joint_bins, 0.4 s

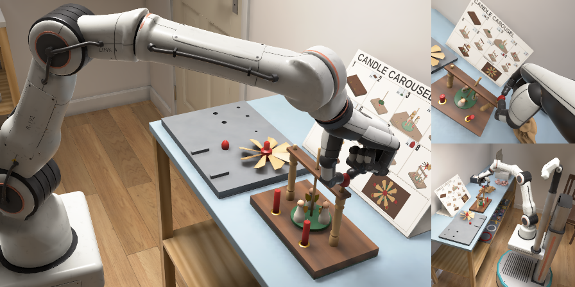R joints 34 19 80 12 67 -74, 652 -274 1007, 0 -1 -100, 98 18 0, 4, tips 25 47 155, 26 81 157, 9 64 90, -14 60 80, -31 59 73. Torso joints 378. Base. Camera 129 -967 1609, 29 80 -53, 94 -34 0

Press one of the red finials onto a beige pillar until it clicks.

128 128 131 130 125 127 0 128 128 128 128 128 128 128 128 128 128 128 128 128 128 128 128 128 128 128
